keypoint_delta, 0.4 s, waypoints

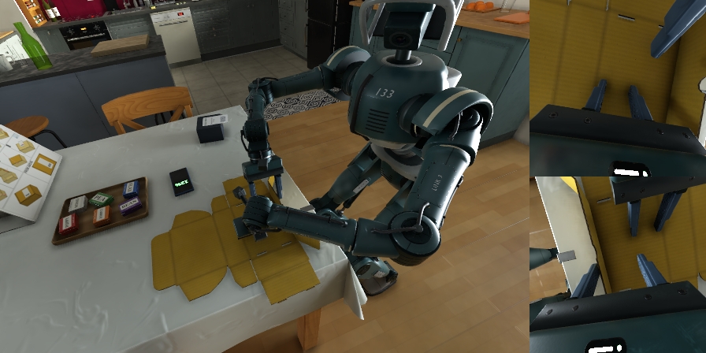R -44 568 551, 7 93 -35, -94 -6 -35, 68. L -89 614 469, -17 88 45, 94 1 33, 39. Base. Camera 1392, -6 66 75, 100 9 0

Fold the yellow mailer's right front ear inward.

R514473557481498494525503510 L501517502509501500500502497 B500500500
